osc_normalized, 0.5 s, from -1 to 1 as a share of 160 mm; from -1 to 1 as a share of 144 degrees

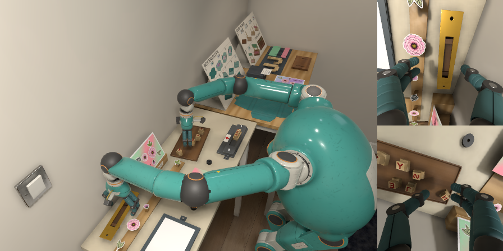R 543 68 85, 0 0 -100, -50 87 0, 41, tips 0 -30 145, 12 28 147, -12 29 146. L 581 501 77, 4 1 -100, 98 18 4, 82, tips 0 50 145, 12 -49 147, -12 -49 147. Base. Camera 23 935 976, 40 -67 -62, -87 -49 -3

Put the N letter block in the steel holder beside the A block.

[0.175, 0.186, -0.124, 0.000, 0.000, 0.068, 0.35, 0.000, 0.000, 0.000, 0.000, 0.000, 0.000, 0.000, 0.000, 0.000, 0.000, 0.000, 0.000, 0.000, 0.000, 0.000, -0.30, 0.000, 0.000, 0.000, 0.000, 0.000, 0.000, 0.000, 0.000, 0.000, 0.000, 0.000, 0.000]
